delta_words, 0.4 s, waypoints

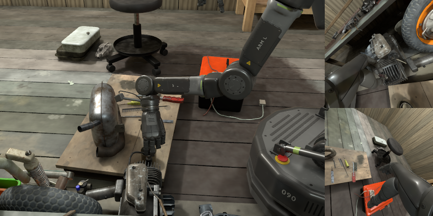R 198 363 1231, 0 100 0, -65 0 76, 96, tips 15 -12 123, 21 106 124, 4 106 125, -13 107 122, -28 104 102. L -46 716 762, 0 100 0, -14 0 99, 13, tips 15 -33 124, 24 -60 125, 6 -61 125, -10 -40 66, -21 -39 60. Camera 965, 0 58 82, 100 0 0

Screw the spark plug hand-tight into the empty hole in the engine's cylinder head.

R right 0 L left 1 away 1 cw 3 close 10t500495500i500504500m500507500r500500500l500500499
